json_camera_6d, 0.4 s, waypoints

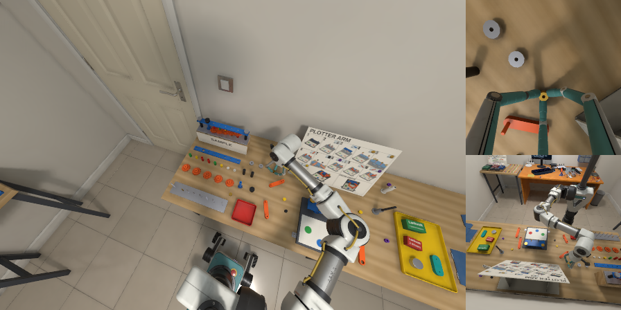R 250 98 939, 0 50 87, 100 -3 2, 12, tips 0 -12 198, 11 6 199, -10 5 199. Base. Camera 1678, 0 -49 -87
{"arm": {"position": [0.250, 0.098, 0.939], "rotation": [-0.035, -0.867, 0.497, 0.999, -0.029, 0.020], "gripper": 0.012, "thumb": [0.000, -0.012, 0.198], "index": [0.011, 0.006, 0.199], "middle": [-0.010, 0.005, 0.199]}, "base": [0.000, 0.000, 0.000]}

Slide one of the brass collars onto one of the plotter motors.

{"arm": {"position": [0.271, 0.086, 0.876], "rotation": [-0.035, -0.867, 0.497, 0.999, -0.029, 0.020], "gripper": 0.001, "thumb": [0.000, 0.000, 0.194], "index": [-0.005, -0.003, 0.192], "middle": [0.005, -0.003, 0.193]}, "base": [0.000, 0.000, 0.000]}
